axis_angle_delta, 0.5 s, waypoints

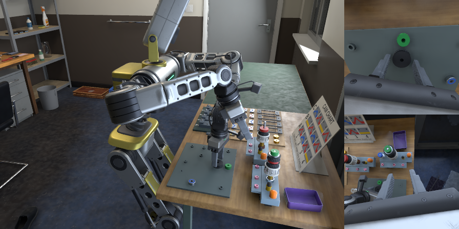R 448 -253 278, 45 12 -88, 26 -97 0, 38. L 340 -80 35, 0 0 -100, -24 -97 0, 53. Base. Camera 472 -1044 703, -29 86 -43, 95 32 -2

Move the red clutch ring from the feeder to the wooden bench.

right position: 0.0 0.0 0.0
left position: 9.9 7.1 15.1; rotation: -0.26 -0.96 0.12 0.2; gripper: 5.0
base: 0.0 0.0 0.0
